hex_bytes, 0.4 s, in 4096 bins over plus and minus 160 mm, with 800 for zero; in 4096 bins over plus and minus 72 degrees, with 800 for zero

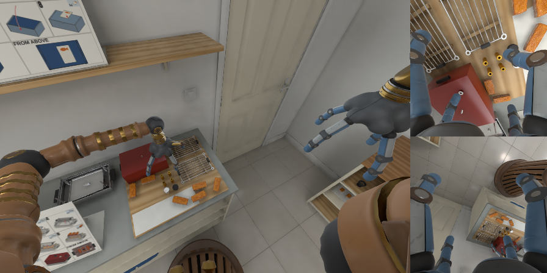R 436 377 299, 0 100 0, -99 0 -12, 195, tips 0 -110 179, 109 0 179, 0 109 179, -109 0 179. L -225 749 479, 0 100 0, 74 0 -67, 140, tips 0 80 179, 125 0 171, 0 -80 179, -125 0 171. Base. Camera 905, 0 75 66, 100 0 0

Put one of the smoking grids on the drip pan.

800800800800800800000800800800800800800800800800800800800BD9AC58348007F896C48D800800800800800800800800800800800800800800800
